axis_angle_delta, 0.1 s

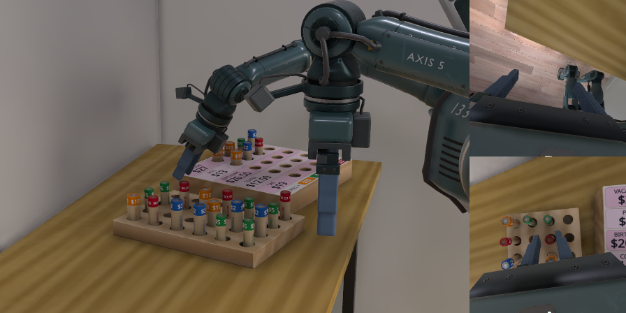R 618 -167 110, 47 -12 -87, -26 -97 0, 30. L 328 432 264, 0 0 -100, 0 -100 0, 110. Base. Camera 328 1312 583, 12 -95 -28, -99 -13 0

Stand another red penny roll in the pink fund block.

right position: 0.0 0.0 -0.5
left position: 0.0 0.0 0.0
base: 0.0 0.0 0.0
